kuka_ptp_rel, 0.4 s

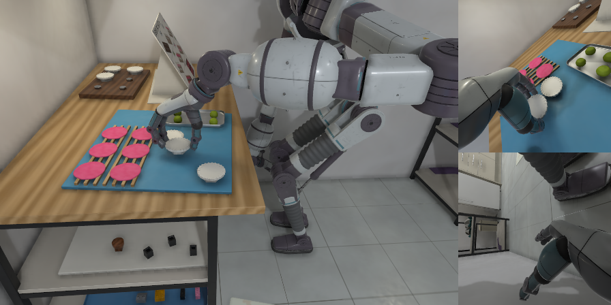R joints 37 17 -65 24 60 -84 -54, 6 -358 232, -80 -60 1, -47 62 -62, 119, tips 21 -14 152, 30 130 154, 6 130 155. L joints 135 110 -113 130 70 -49 16, 492 513 873, 1 0 -100, -99 15 -1, 64, tips 22 -16 153, 34 -100 155, 9 -101 154. Torso joints 380. Base. Camera 333 1229 1306, 2 -84 -54, -100 -5 3

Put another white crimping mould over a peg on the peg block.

R: PTP_REL {A1 0.12, A2 -0.37, A3 -0.01, A4 -0.82, A5 0.00, A6 0.19, A7 -0.38}
L: PTP_REL {A1 1.83, A2 -8.12, A3 1.67, A4 -1.70, A5 8.01, A6 -1.67, A7 -6.93}
L: GRIP(49.2)
